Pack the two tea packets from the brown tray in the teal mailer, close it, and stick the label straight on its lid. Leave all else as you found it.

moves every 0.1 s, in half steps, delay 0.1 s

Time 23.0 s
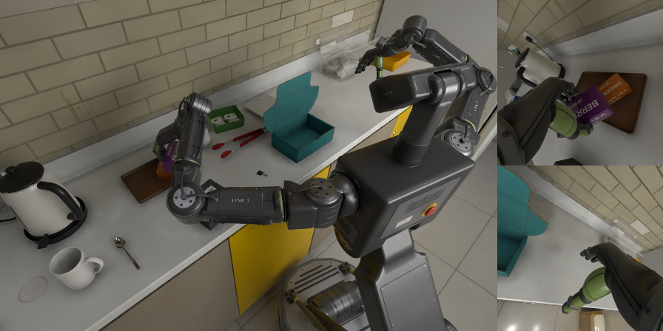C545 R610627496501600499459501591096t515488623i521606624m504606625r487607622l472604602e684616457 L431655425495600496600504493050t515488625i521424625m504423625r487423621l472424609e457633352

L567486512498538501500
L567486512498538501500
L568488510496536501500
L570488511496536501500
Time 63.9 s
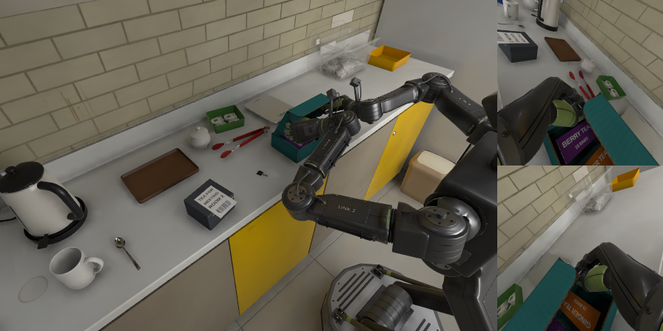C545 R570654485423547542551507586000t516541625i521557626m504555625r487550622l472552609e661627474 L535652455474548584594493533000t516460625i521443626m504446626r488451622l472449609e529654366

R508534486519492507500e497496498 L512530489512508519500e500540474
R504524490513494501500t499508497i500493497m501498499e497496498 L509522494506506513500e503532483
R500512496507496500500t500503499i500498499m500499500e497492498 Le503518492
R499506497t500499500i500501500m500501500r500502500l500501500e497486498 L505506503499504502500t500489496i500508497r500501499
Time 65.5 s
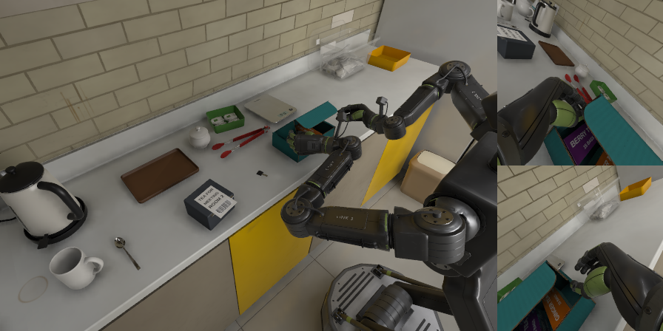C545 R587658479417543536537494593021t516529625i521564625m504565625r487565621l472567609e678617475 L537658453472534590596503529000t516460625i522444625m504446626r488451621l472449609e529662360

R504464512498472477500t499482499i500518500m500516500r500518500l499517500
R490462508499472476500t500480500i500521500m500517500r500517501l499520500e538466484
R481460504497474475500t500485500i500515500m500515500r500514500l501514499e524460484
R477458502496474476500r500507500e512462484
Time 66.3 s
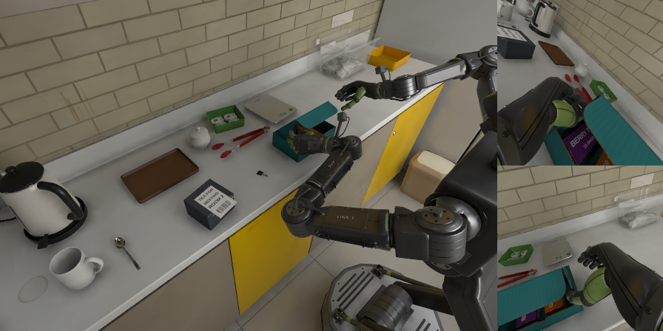C545 R584644482430571501494493600064t515507624i521586625m504586625r487586622l472589609e694602469 L537658453472534590596503529000t516460625i522444625m504446626r488451621l472449609e529662360

R467470496498474477500
R466476493496474476500
R462482488497472475500
R458486484499472476500
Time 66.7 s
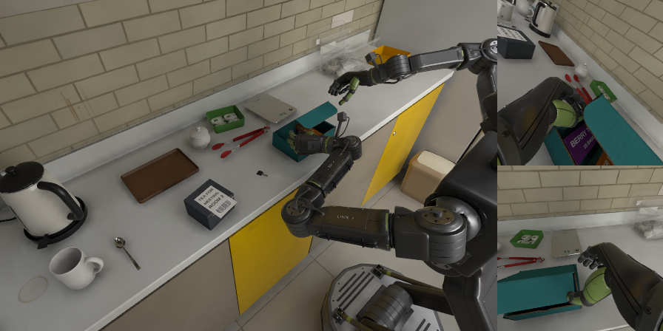C545 R578638481445582486474498596064t515507624i521586625m504586625r487586622l472589609e688597467 L537658453472534590596503529000t515460625i521445625m504446626r488451621l472449609e529662360

R453496480498472477500
R451504477498472477500
R448510474499474476500
R447510472498474477500
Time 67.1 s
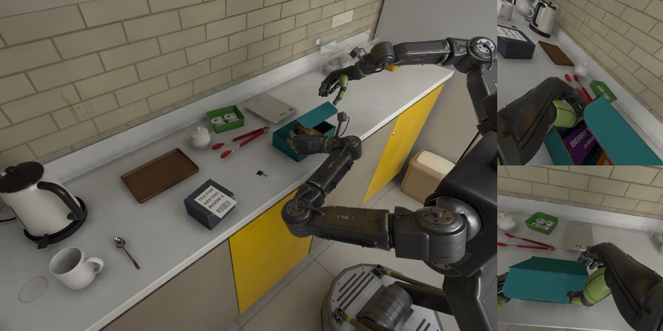C545 R569638477464590475455507589064t515507624i521586625m504586625r487586622l472589609e675595466 L537658453472534590596503529000t515460625i521445625m504446626r488451621l472449609e529662360

R447510472498472477500
R449510473498472477500
R454508476498476480500
R463508480498482485500
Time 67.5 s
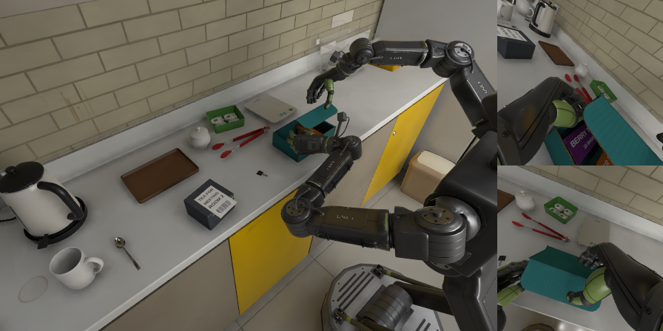C545 R558640472486594468440518578064t515507624i521586625m504586625r487586622l472589609e657597463 L537658453472534590596503529000t515460625i521445625m504446626r488451621l472449609e529662360

R476504485499488490500
R486502492500492493500
R496500495
hold
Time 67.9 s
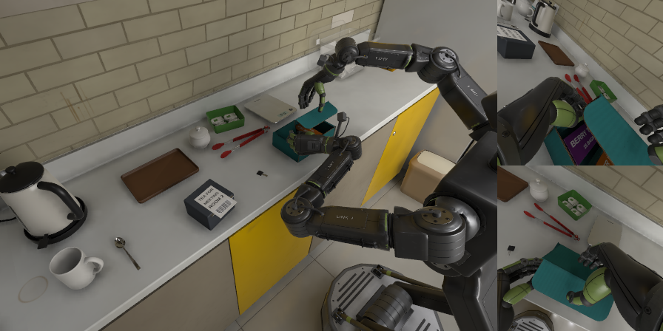C545 R552642468498594466434525571064t515507624i521586625m504586625r487586622l472589609e646600459 L537658453472534590596503529000t515460625i521445625m504446626r488451621l472449609e529662360

hold
hold
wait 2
R503498502
hold
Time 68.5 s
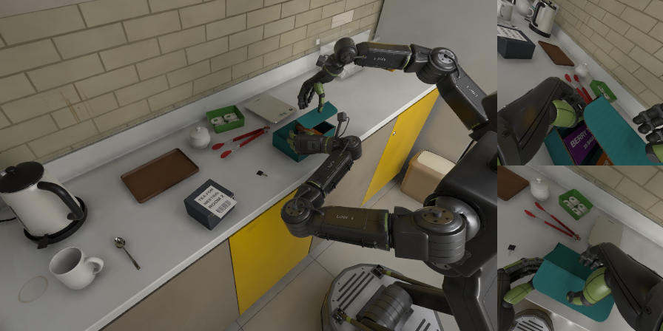C545 R552642468499594466434525571064t515507624i521586625m504586625r487586622l472589609e646600459 L537658453472534590596503529000t515460625i521445625m504446626r488451621l472449609e529662360

hold
Lt499489496i499507498m501504497
hold
R503500499 Lt499486495i499508497m500505497
R506512501499502497500 Lt500477491i499513495m500507497r500501500
R511524505501502494500t500501500i500499500m500499500r500499500l500499500e500502500 Lt501473487i499515493m500508496r500502499
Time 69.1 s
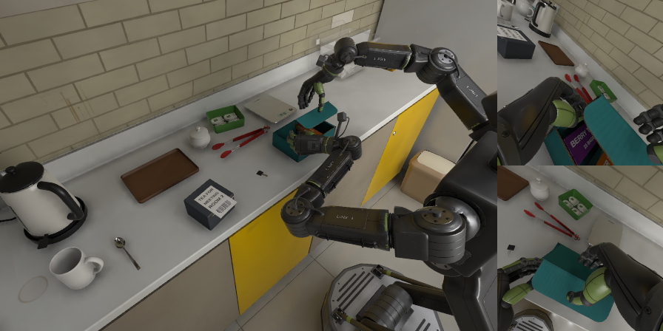C545 R552642469499594466434525571064t515507624i521586625m504586625r487586622l472589609e646600459 L537658453472534590596503529000t515460625i521445625m504446625r488451621l472449609e529662360

R512528503505502496500 Lt502473487
R511522502506502501500 Lt501479491i499511495m501506497
R507516500508502505500 L501500498t500493498i499504499m500502499r500501500
R505510496509500508500 L499500497t500501500i500499500m500499500r500499500l500499500e504512498
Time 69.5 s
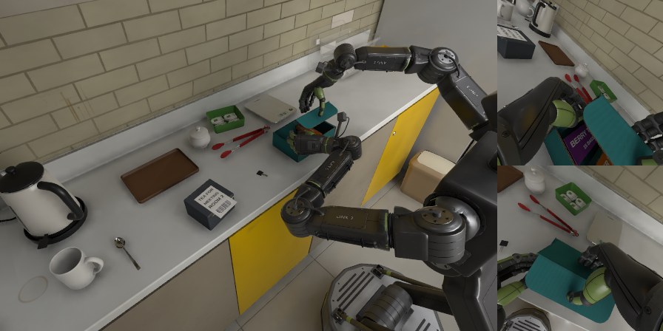C545 R554648470500595468436524572062t515508624i521585625m504585625r487586622l472588609e647600460 L537658453472534590596503529000t515459624i521445625m504447625r488452621l472449609e529662360

L498500496t500503500i500497500m500497500r500496500l500496500e506520494
R501502498502500501500 L496500495t500505500i500495500m500495500r500494500l499495500e506518494
L495498497t499510499i500489500m500490500r500486501l500485500e505516496
R501500498 L497498493t499510499i500493500l500488500e506518494
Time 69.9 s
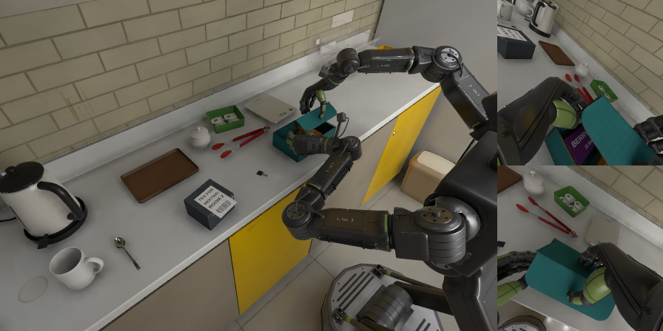C545 R554649470497596472435519573063t515508624i521585625m504585625r487586622l472588609e650600461 L537659452472535590596503528006t516464625i521442625m504444625r488448621l472446609e530665360

L510498480r500491501l501493500e508524491
Rt500501500 L520496463t500501500r500496500l501497500e510530485
Rt500502501 L517494450498502503500e505532473
L505488442493506507500e490512459
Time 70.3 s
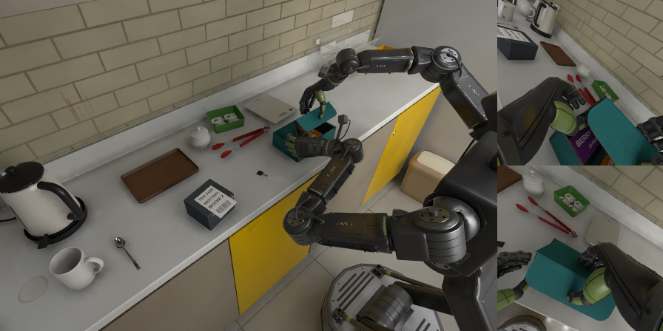C545 R554649470497596472435519573063t515508624i521585625m504585625r487586622l472588609e650600461 L538659448472535590596503528022t515473624i521435625m504436625r487436622l472434609e532670357

L485484441484510511500e471484444
Rt500499500r500495500l500495500 L469478448477514514500t500499500e461464433
R501500498505500503500t500506499i500496500m500498500l500494500 L467478463476518516500e466462434
R504504498509500508500 L473480476475518517500e471460444
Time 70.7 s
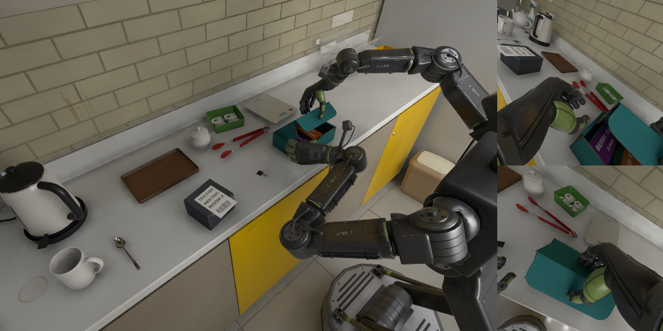C545 R554649469497596472435519573062t515508625i521585625m504585625r487585622l472587609e650600461 L535656436476542587597513521021t515471624i521435625m504436625r487435622l473433609e527668346

R507506497515500514500i500496500m500498500r500499500 L479484485473518516500
R507510497518502516500t501507500i500496500m500497500l500497500 L482484491473518516500
R508514495522502518500t500507500i500496500m500496500r500499500l500496500 L484486495473518516500
R509516494522500521500t500506500i500496500m500496500l500496500 L483486497473518516500
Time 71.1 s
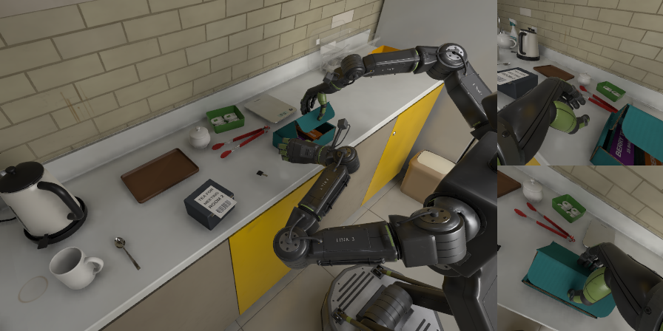C545 R554651469489598482434506575054t515513624i521581625m504583625r487582622l472581609e654597462 L530653432481556581596527503020t515471624i521435625m504436625r487435622l473433609e522660336

R509518494522500521500t500506500i500496500m500496500l500497500 L483486497473518516500
R508516495523500519500t500506500m500496500r500499500l500497500 L485486498472518518500
R508518495523500519500t500506500i500496500m500496500l500497500 L487488499475518517500
R509520494522500521500t500506499m500496499l500497500e508502503 L487488499473520516500e493466481
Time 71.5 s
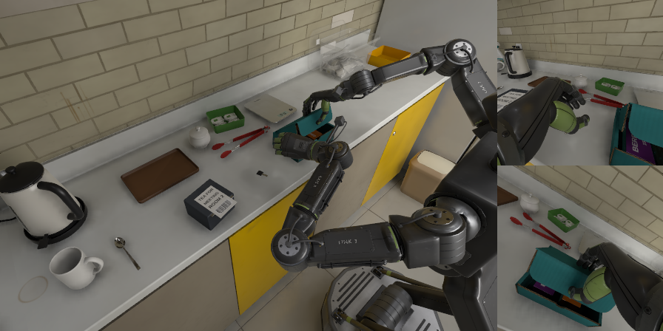C545 R555654469474597498435484574045t515517624i521576625m504579625r487581622l472577609e659595462 L526652431484569571591538484020t515471624i521435625m504436625r487435622l473433609e519653331

R509520494521500520500t500506499i500496499m500496499r500499500l500497500 L487488499473520516500e493464484
R508520495520500517500l500497500 L487486499473518516500
R506520494518500516500m500497500 L488486500475518517500
R508522495517502515500i500498500r500499500 L487488499474518519500
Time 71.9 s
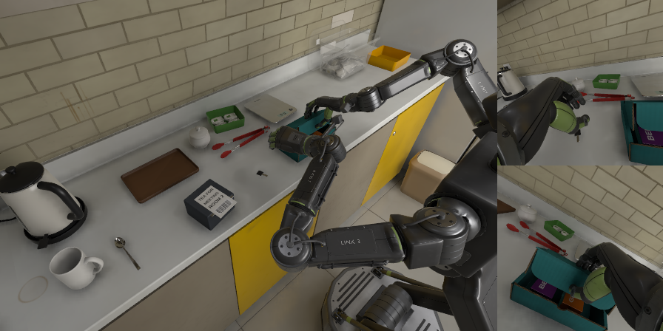C545 R556657468461591512438464570039t515521624i521573625m504575625r487580622l472573609e660596464 L523650430484580558582544463020t515471624i521435625m504436625r487435622l473433609e518647328

R508522495515502514500 L487488499472518518500
R508522495515500514500t499503500 L488488497473518516500
R508522495515500514500t499502500 L488488500476518516500
R508522495513502513500t499500500i500499500r500499500 L488488500476516516500
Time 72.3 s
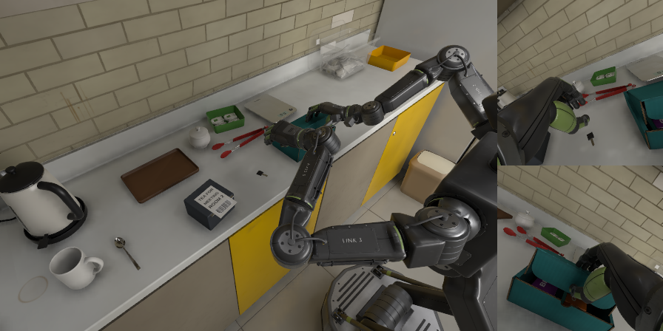C545 R557661466452585523442450565038t515521624i521573625m504575625r487579622l472572609e660602466 L520648430480587544570544444020t515471624i521435625m504436625r487435622l473433609e517642327

R505520496513502510500m500499500e479506496 L491490499481514512500
R504514498509500508500i499500500e476482482 L496492500485510509500
R503506499t500501500i500501500e483480485 L497494498491506506500
R503502502502500501500t500500501m500499500 L499496497495504504500
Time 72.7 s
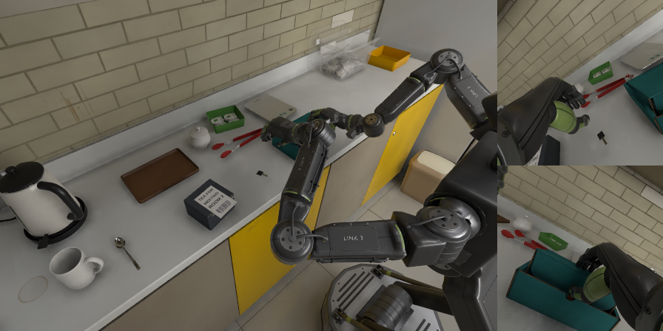C545 R557665466446578530447440560040t515519624i521573625m504575625r487578622l472572609e656603466 L517647429476591533560541431020t515471624i521435625m504436625r487435622l473433609e517639328

hold
R502500501 L503498502
Rt500501500 L503498502
hold
